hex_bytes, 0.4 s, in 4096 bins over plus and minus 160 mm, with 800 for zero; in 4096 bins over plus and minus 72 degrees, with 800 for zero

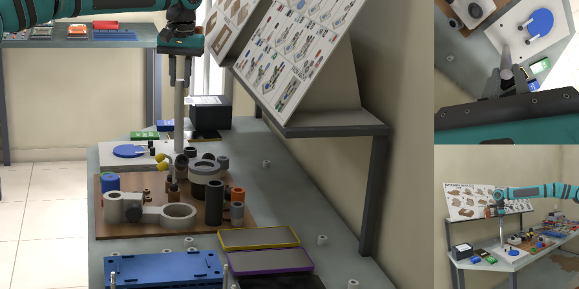R -77 432 1586, 0 100 0, -99 0 16, 24. Camera 637, 1 35 94, 100 -4 0

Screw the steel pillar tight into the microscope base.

80080B7FB80280346FA48
